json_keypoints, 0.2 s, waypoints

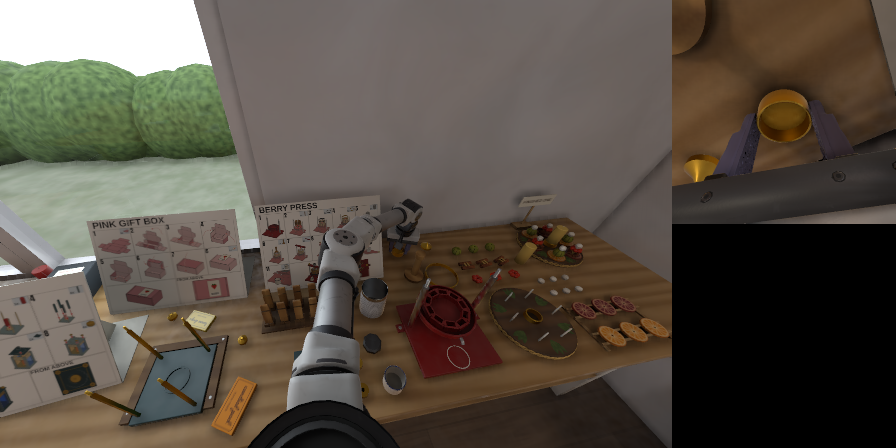R 863 -340 20, 16 -5 -99, 32 95 0, 50. Base. Head -7 39. Camera 255 -10 674, 77 -9 -63, -12 -99 0
{"arm": {"points": [844.1, -334.0, 138.1, 851.9, -373.2, 19.7, 874.2, -307.3, 19.8]}, "base": [0.0, 0.0, 0.000], "head": [-0.122, 0.679]}

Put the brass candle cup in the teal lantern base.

{"arm": {"points": [844.1, -333.9, 138.0, 853.7, -368.0, 19.6, 872.6, -312.2, 19.7]}, "head": [-0.124, 0.679]}
